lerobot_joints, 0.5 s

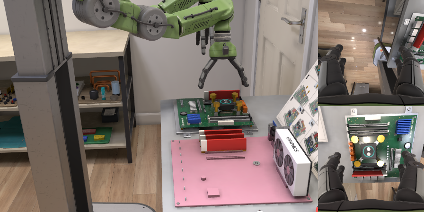R joints -39 17 39 40 122 129 -13, 487 70 109, 2 -23 -97, -100 -7 0, 126, tips 18 -78 145, 18 79 144, -18 79 144, -18 -79 144. L joints 24 -10 47 81 75 -165 148, 435 356 168, 0 0 -100, 13 -99 0, 126, tips 18 74 147, 18 -74 147, -18 -74 147, -18 74 147. Torso joints 787. Base. Camera 368 -1186 588, -8 91 -41, 100 7 -4
{"right_j1.pos": -39.0, "right_j2.pos": 16.6, "right_j3.pos": 38.9, "right_j4.pos": 40.0, "right_j5.pos": 122.5, "right_j6.pos": 128.8, "right_j7.pos": -13.0, "right_grip.pos": 100, "right_thumb_x.pos": 18.4, "right_thumb_y.pos": -78.0, "right_thumb_z.pos": 144.7, "right_index_x.pos": 18.4, "right_index_y.pos": 78.9, "right_index_z.pos": 144.0, "right_middle_x.pos": -18.4, "right_middle_y.pos": 78.8, "right_middle_z.pos": 144.2, "right_ring_x.pos": -18.4, "right_ring_y.pos": -78.7, "right_ring_z.pos": 143.9, "left_j1.pos": 24.0, "left_j2.pos": -10.0, "left_j3.pos": 47.1, "left_j4.pos": 81.0, "left_j5.pos": 74.9, "left_j6.pos": -164.5, "left_j7.pos": 148.4, "left_grip.pos": 100, "left_thumb_x.pos": 18.4, "left_thumb_y.pos": 74.0, "left_thumb_z.pos": 146.6, "left_index_x.pos": 18.4, "left_index_y.pos": -74.1, "left_index_z.pos": 146.5, "left_middle_x.pos": -18.4, "left_middle_y.pos": -74.1, "left_middle_z.pos": 146.5, "left_ring_x.pos": -18.4, "left_ring_y.pos": 74.1, "left_ring_z.pos": 146.5, "t1.pos": 787.4, "forward.pos": 0.0, "left.pos": 0.0, "turn_left.pos": 0.0}

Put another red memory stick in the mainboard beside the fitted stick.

{"right_j1.pos": -26.1, "right_j2.pos": -5.9, "right_j3.pos": 53.5, "right_j4.pos": 52.5, "right_j5.pos": 119.1, "right_j6.pos": 132.0, "right_j7.pos": -29.0, "right_grip.pos": 100, "right_thumb_x.pos": 18.4, "right_thumb_y.pos": -80.5, "right_thumb_z.pos": 142.5, "right_index_x.pos": 18.4, "right_index_y.pos": 81.2, "right_index_z.pos": 142.9, "right_middle_x.pos": -18.4, "right_middle_y.pos": 81.1, "right_middle_z.pos": 143.2, "right_ring_x.pos": -18.4, "right_ring_y.pos": -80.6, "right_ring_z.pos": 142.8, "left_j1.pos": 24.1, "left_j2.pos": -9.8, "left_j3.pos": 46.8, "left_j4.pos": 81.1, "left_j5.pos": 74.7, "left_j6.pos": -164.4, "left_j7.pos": 148.2, "left_grip.pos": 100, "left_thumb_x.pos": 18.4, "left_thumb_y.pos": 74.0, "left_thumb_z.pos": 146.6, "left_index_x.pos": 18.4, "left_index_y.pos": -74.1, "left_index_z.pos": 146.5, "left_middle_x.pos": -18.4, "left_middle_y.pos": -74.1, "left_middle_z.pos": 146.5, "left_ring_x.pos": -18.4, "left_ring_y.pos": 74.1, "left_ring_z.pos": 146.5, "t1.pos": 787.4, "forward.pos": -0.1, "left.pos": -0.1, "turn_left.pos": 0.0}
